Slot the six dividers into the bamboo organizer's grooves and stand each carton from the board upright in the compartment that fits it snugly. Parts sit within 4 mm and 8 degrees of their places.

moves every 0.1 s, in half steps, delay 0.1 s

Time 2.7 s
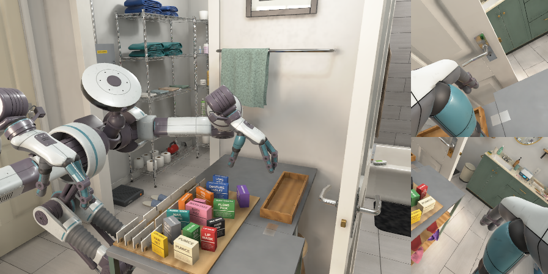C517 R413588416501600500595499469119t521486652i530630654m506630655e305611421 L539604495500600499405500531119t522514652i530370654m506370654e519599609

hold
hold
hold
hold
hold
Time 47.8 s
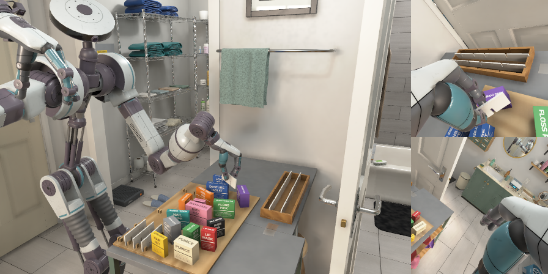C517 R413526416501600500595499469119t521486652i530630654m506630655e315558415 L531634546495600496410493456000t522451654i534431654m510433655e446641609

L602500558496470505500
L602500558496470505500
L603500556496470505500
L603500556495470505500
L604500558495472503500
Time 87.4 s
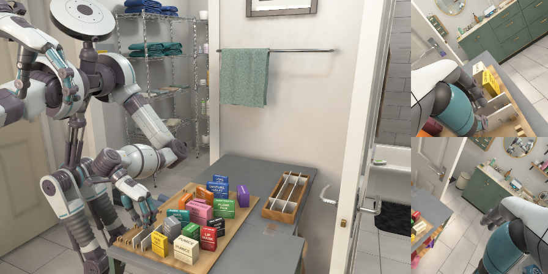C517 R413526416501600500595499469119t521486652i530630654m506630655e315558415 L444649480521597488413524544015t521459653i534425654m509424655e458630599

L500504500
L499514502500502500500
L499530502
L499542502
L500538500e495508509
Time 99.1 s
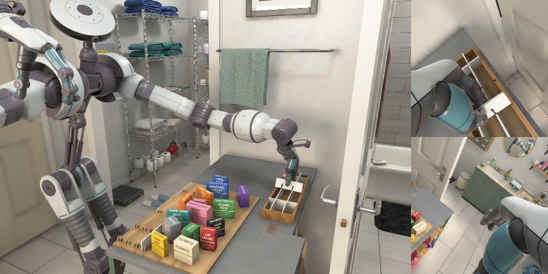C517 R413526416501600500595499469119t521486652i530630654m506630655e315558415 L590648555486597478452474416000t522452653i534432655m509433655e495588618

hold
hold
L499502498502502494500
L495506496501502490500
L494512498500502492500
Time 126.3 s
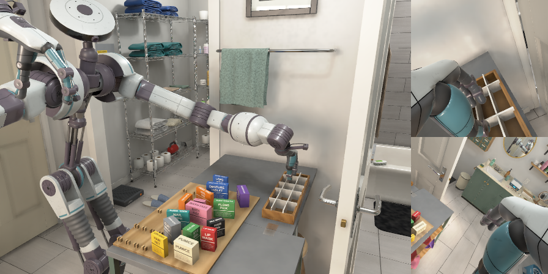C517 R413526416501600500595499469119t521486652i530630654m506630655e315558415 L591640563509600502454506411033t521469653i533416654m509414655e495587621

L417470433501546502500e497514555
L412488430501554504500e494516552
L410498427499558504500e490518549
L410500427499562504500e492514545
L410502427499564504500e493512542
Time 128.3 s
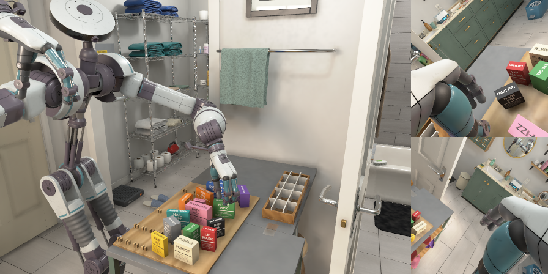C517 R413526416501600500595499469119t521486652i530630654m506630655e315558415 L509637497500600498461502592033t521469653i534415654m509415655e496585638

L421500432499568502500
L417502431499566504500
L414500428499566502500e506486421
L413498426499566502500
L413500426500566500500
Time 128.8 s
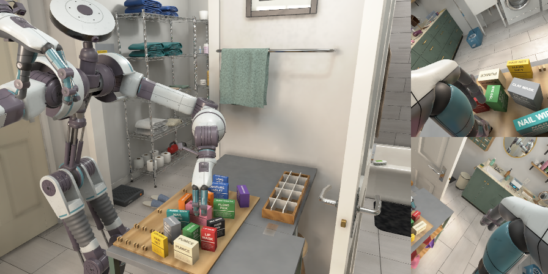C517 R413526416501600500595499469119t521486652i530630654m506630655e316558415 L490637481500600499512501599033t521469653i534415654m509415655e498582620

L411502425501562502500
L409502425502558501500
L414504428500552500500e475502395
L421506434500544500500
L441510450500530500500
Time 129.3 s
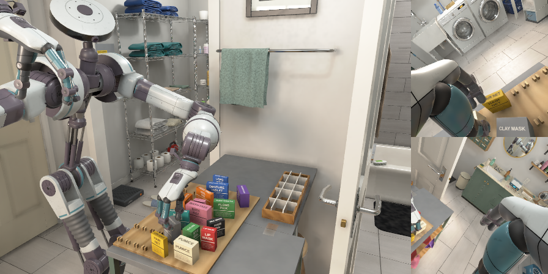C517 R413526416501600500595499469119t521486652i530630654m506630655e316558415 L467638461500600500560500580033t521469653i534415654m509415655e492582594

L462516471499516502500
L485516487
hold
hold
hold
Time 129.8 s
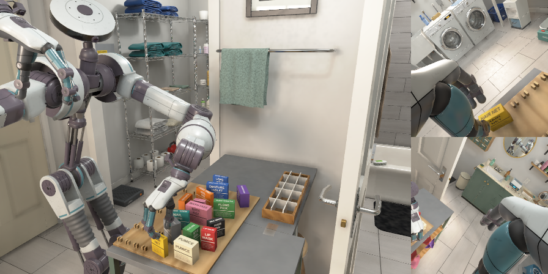C517 R413525416501600500595499469119t521486652i530630654m506630655e316558415 L464640458499600500563501578033t521469653i534415654m509415655e490584588

hold
L496508499
L496514499
L496522499
L500528500
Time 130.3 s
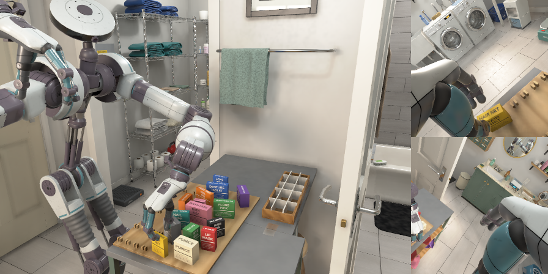C517 R413526416501600500595499469119t521486652i530630654m506630655e316558415 L463643458499600500563501578033t521469653i534415654m509415655e489586588

L500534500
L500534500
L500526500e496506499
L499520502
L500510500
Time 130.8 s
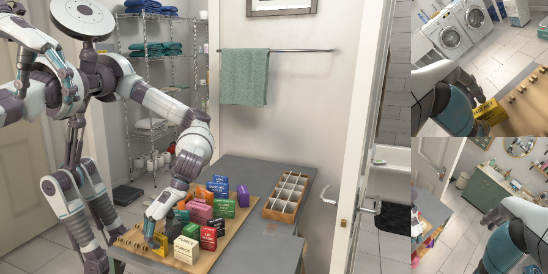C517 R413526416501600500595499469119t521486652i530630654m506630655e315558415 L463650458499600500563501578033t521469653i534415654m509415655e487589588

hold
hold
hold
Lt500496500i500503500m500504500
Lt500495500i500505500m500505500
Lt500495500m500506500
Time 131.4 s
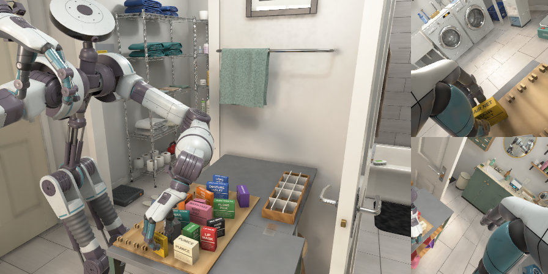C517 R413526416501600500595499469119t521486652i530630654m506630655e315558415 L463651458499600500563501578027t522466653i534418655m509418655e487589588

Lt500495500i500505500m500506500
Lt500495500i500505500m500506500
Lt500495500i500505500m500506500
Lt499500500i500505500m500501500
Lt500496499i500501500m500502499
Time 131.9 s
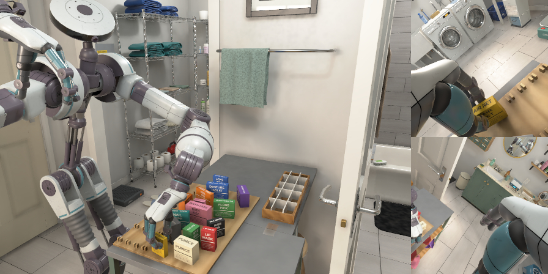C517 R413526416501600500595499469119t521486652i530630654m506630655e315558415 L463651458499600500563501578017t522462654i534425655m509425655e487589588

Lt501488496i499503498m500505497
Lt502482494i499505497m500508496
L500492500t502482494i499508497m500508496
L500476500
L500450500t501484495
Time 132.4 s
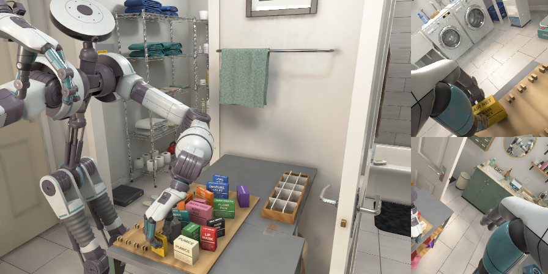C517 R413526416501600500595499469119t521486652i530630654m506630655e315558415 L463649458499600500563501578014t522459653i534424654m509425654e488588588

L500424500m499509497
L513412512501496498500e525452513
L538418534501490498500e533452538
L564438555500482500500e537464568
L580464570500476500500e534480588
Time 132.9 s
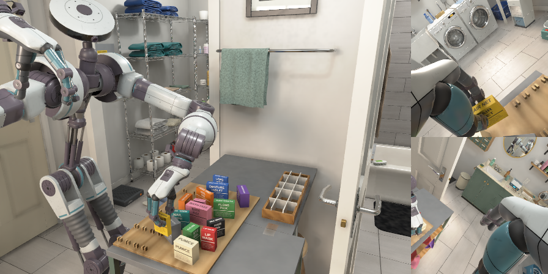C517 R413526416501600500595499469119t521486652i530630654m506630655e315558415 L472629466500600499556500583014t522459653i534424654m509425655e494578596

L587484576500470500500e529488597
L588494579498466499500e522492600
L587498576499464498500e516492600
L585500576501464498500e511492594
L583500573501462498500e509490588
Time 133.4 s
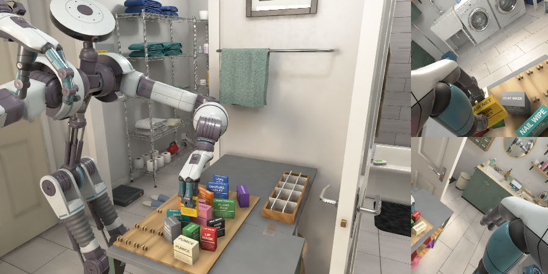C517 R413526416501600500595499469119t521486652i530630654m506630655e315558415 L492627484502600499531501595014t522459653i534424654m509425655e500576621

L582502571501462498500e505492585
L578500570501462498500e503492578
L577498567501462498500e499492572
L575500567501462498500e498492568
L573498564499462496500e495490563
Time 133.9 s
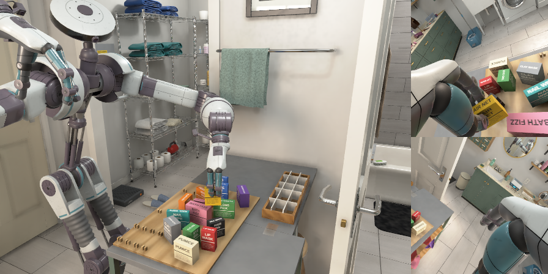C517 R413525416501600500595499469119t521486652i530630654m506630655e315558415 L512627502503600500498500600014t522459653i534424654m509425655e500574641

L572502564501464496500
L573498564501464496500
L575502565501462498500
L573502564501462496500
L573500564501462496500
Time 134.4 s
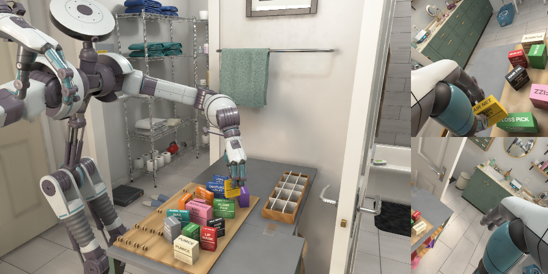C517 R413526416501600500595499469119t521486652i530630654m506630655e315558415 L531628518505600501465500594014t522459653i534424654m509425655e498573654

L575500565503462497500e494490538
L577500565503462497500e495488534
L579496566501462496500e493490531
L580500570501462496500e492496529
L582500573502462499500e493496525
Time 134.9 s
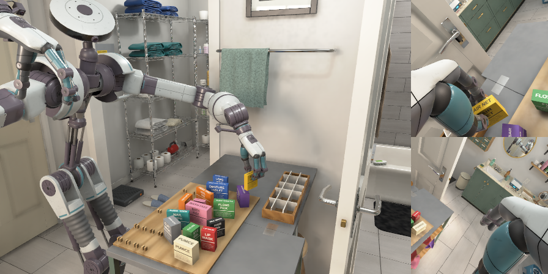C517 R413526416501600500595499469119t521486652i530630654m506630655e315558415 L553628538505600505433500575014t522459653i534424654m509425655e496571663

L585500574502462499500e496494522
L589500577503464497500e497492520
L589504577503466497500e496494515
L589508577503468497500e497496512
L582520571502472499500e498502506
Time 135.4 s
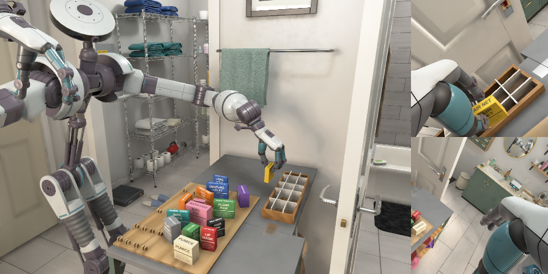C517 R413525416501600500595499469119t521486652i530630654m506630655e315558415 L573628555504600507415500553014t522459653i534424654m509425655e495570668

L572532562502478499500e497508503
L552538544501486498500
L527536522
L509530507
hold
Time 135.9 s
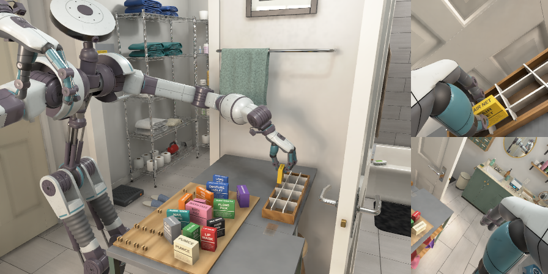C517 R413526416501600500595499469119t521486652i530630654m506630655e316558415 L584637565504600508410500543014t522459653i534424654m509425655e494573668

hold
L498500499
hold
hold
L498508501502504494500
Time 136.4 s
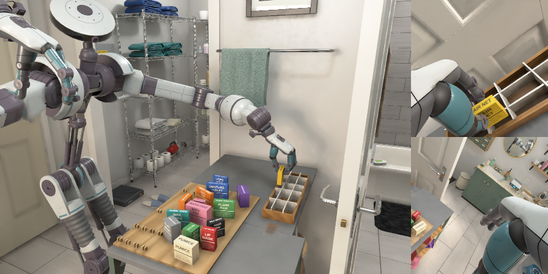C517 R413526416501600500595499469119t521486652i530630654m506630655e316558415 L584637565504600508410500543014t522459653i534424654m509425655e494573668

L495516505501508490500
L495520505
L499516502
L499512496
L498510493
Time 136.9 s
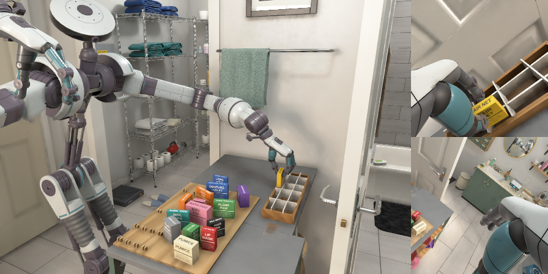C517 R413526416501600500595499469119t521486652i530630654m506630655e316558415 L584641566509599509412504547014t522459653i534424654m509425655e492575669

L500504492
L504504495
L504510501498500501500
L505518505493500502500
L503532511488500505500
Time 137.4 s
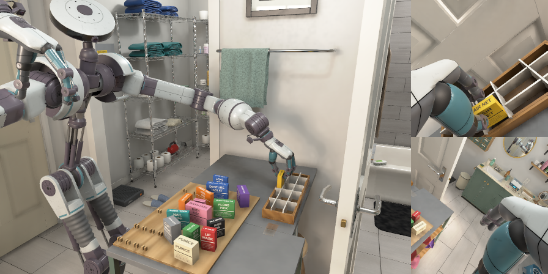C517 R413526416501600500595499469119t521486652i530630654m506630655e316558415 L584644565508599507412504547014t522459653i534424654m509425655e492577669

L505540512486500506500e490514512
L503540511488500505500
L502528507493500502500
L499514502
L500504500
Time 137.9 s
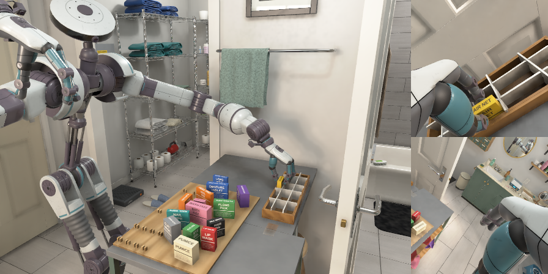C517 R413526416501600500595499469119t521486652i530630654m506630655e316558415 L585651567504600499411504546014t522459653i534424654m509425655e490580671

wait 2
Lt501488497i499506499m499507497
Lt500496499i500502500m500502499
Lt500501500i500499500m500499500
hold
Lm500499500
Lt500501500i500499500m500499500
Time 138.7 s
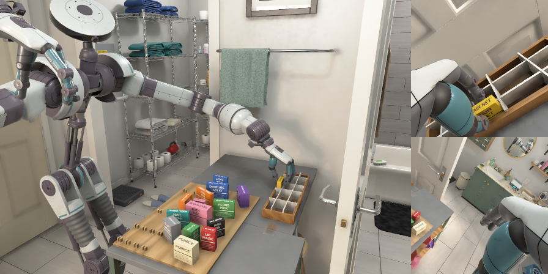C517 R413526416501600500595499469119t521486652i530630654m506630655e315558415 L585651567505600499411504546018t522461653i534423654m509423655e490580670

Lt500503500i500497500m500497500
Lt500507500i500492500m500492500
Lt500510500i500490500m500490500
Lt500510500i500490500m500490500
Li500495500
hold
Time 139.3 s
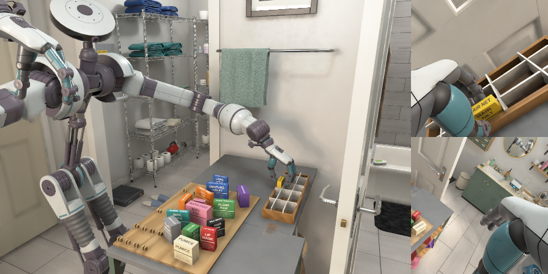C517 R413526416501600500595499469119t521486652i530630654m506630655e316558415 L585651567505600499411504546041t522472653i534411654m509411655e490580670

hold
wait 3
L500496500
L500484500
L498470499
L492450492
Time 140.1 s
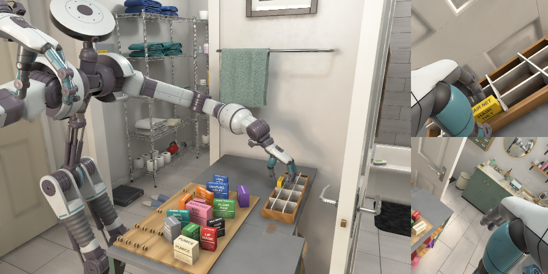C517 R413526416501600500595499469119t521486652i530630654m506630655e316558415 L585648567505600499411505546043t522474653i534410654m509410655e490579671

L483436481499502502500
L462440456499508502500e509476498
L441460436499512502500e510484488
L426480421502514501500e510496480
L425486419502516501500e509504474
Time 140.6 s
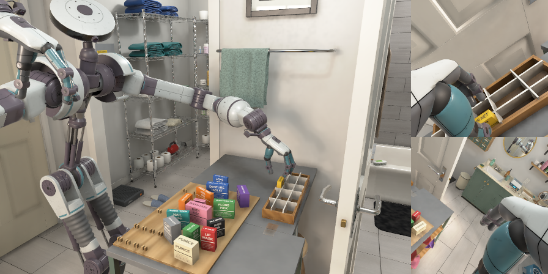C517 R413526416501600500595499469119t521486652i530630654m506630655e315558415 L574636555504600499415504552043t522474653i534410654m509410655e492575670

L425496419501518502500e509508469
L427498419499518502500e509508467
L425500419499518502500e508508463
L423502418499520504500e509510459
L425498419499522504500e510506457
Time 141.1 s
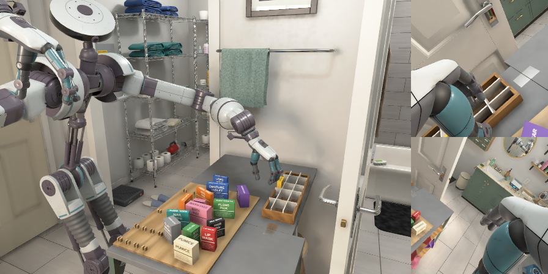C517 R413525416501600500595499469119t521486652i530630654m506630655e315558415 L554636534503600498424503565043t522474653i534410654m509410655e495577661

L425502419501522502500e511508453
L425500419501520502500e510508449
L425500419499520502500e509508446
L425498419499520502500e507508444
L425500419499520502500e506508440
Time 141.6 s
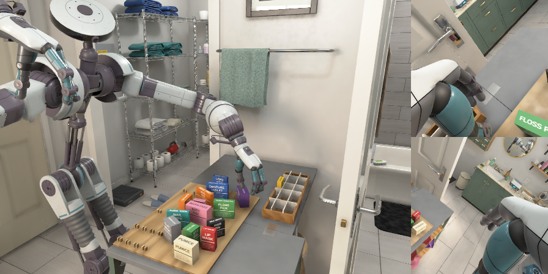C517 R413526416501600500595499469119t521486652i530630654m506630655e316558415 L537636515501600498436502577043t522474653i534410654m509410655e497579648

L425502419501520502500e505508437
L426500417499518502500e504508435
L426504417500516500500e502510432
L426508421500514500500e500512432
L434514430500512500500e495514436
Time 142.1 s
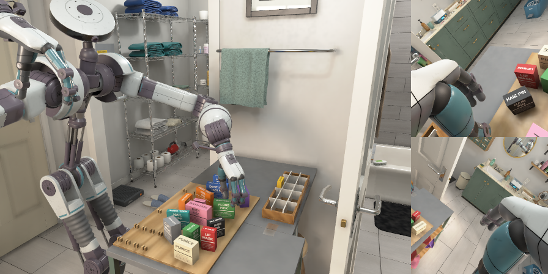C517 R413526416501600500595499469119t521486652i530630654m506630655e316558415 L516637492500600499450501587043t522474653i534410654m509410655e498581631

L446520441499510502500e492516446
L465526463
L482530483
L497518497
hold
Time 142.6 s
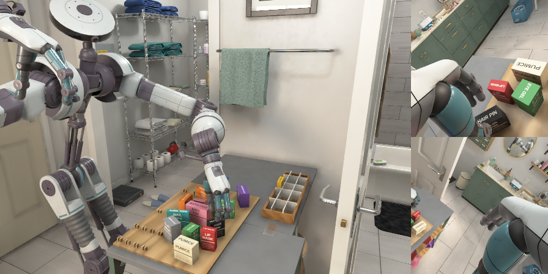C517 R413526416501600500595499469119t521486652i530630654m506630655e315558415 L508642483499600499454500589043t522474653i534410654m509410655e496585622

hold
hold
L498506499
L498512499500502500500
L498522499
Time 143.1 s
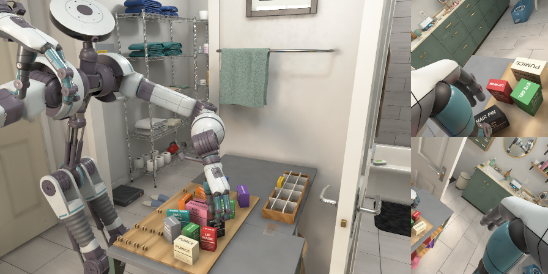C517 R413526416501600500595499469119t521486652i530630654m506630655e315558415 L508643483499600499454500589043t522474653i534410654m509410655e496586623

L500526500
L500530500
L500530500
L500526500
L500518500
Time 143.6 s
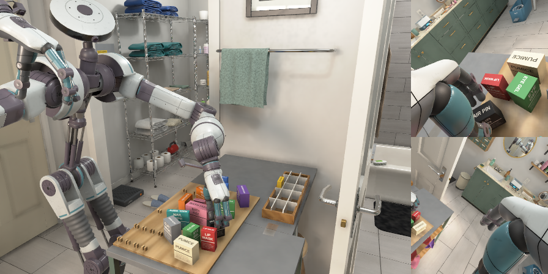C517 R413526416501600500595499469119t521486652i530630654m506630655e315558415 L508650483499600499455500589043t522474653i534410654m509410655e494590622

L500508500
L500504500
hold
hold
Lt500498500i500501500m500503499
Lt500495500i500505500m500506499
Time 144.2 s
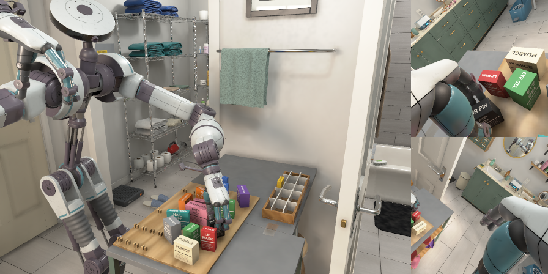C517 R413526416501600500595499469119t521486652i530630654m506630655e315558415 L508652483499600499455500589041t522473653i534411654m509411654e494590622

Lm500505500
Lt500496500i500505500m500504500
Lt500496500i500505500m500504500
Li500505500m500505500
Lt499496500i500505500m500505500
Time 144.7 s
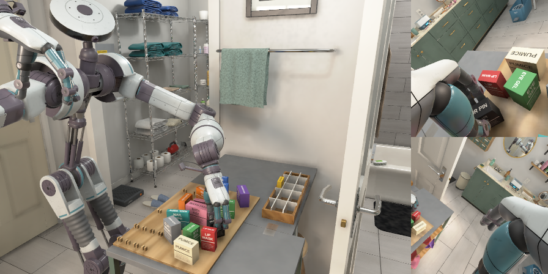C517 R413526416501600500595499469119t521486652i530630654m506630655e315558415 L508652483499600499455500589028t522467653i534419655m509418654e494590622

Lt499501500i500505500m500505500
Lt500498499i499501499m500501499
Lt501490498i499503499m500503499
Lt502482496i499505499m500505498
Lt502482495i499507498m499507497
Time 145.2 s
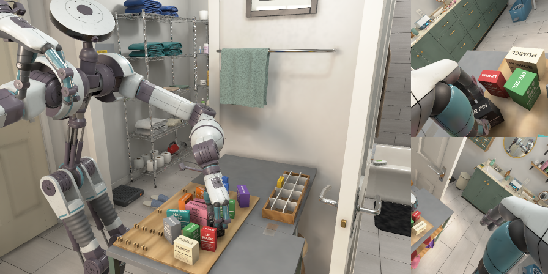C517 R413526416501600500595499469119t521486652i530630654m506630655e315558415 L508652483499600499455500589024t522465653i534420655m509420654e494590622

L500498500t501483496i499509498m499509497
L500486500i499510497e506486500
L502466501
L507442504
L517430513500498500500
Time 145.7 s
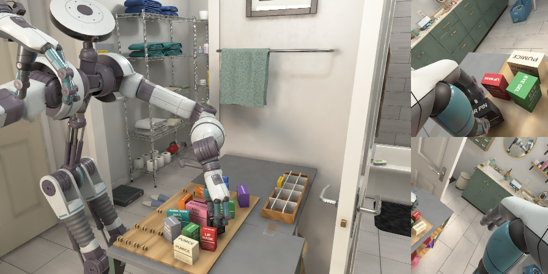C517 R413526416501600500595499469119t521486652i530630654m506630655e315558415 L509644484499600499455501589023t522465653i534421654m509421654e496587623

L545434533501494498500
L572452553502488499500e515464544
L588476566502486499500e510472553
L591488569501484498500e506480552
L591496569501482498500e503486549
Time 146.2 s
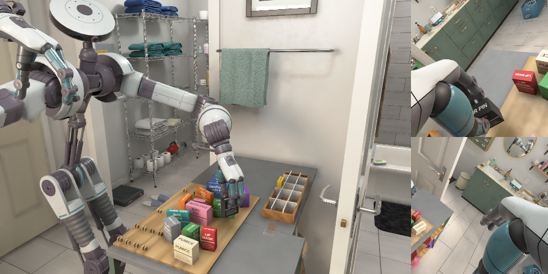C517 R413526416501600500595499469119t521486652i530630654m506630655e315558415 L528635498501600500445501584023t522465653i534421654m509421654e499579634

L591498567502480499500
L591498567503480497500
L591500569503480497500
L591500569503478497500e501488534
L591500569503478497500e501486527
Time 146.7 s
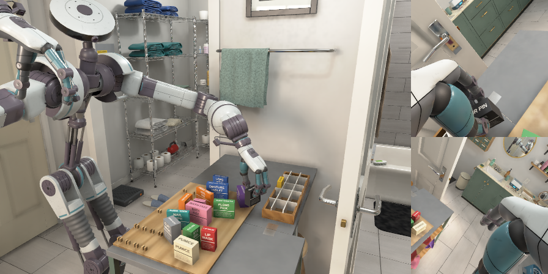C517 R413526416501600500595499469119t521486652i530630654m506630655e315558415 L551635516503600502431500572023t522465653i534421654m509421654e499577644

L591498567503478497500e502486523
L591498567503478497500e500488521
L591500567503478497500e501490517
L591498567504480495500e501490513
L591498567503480497500e502490509
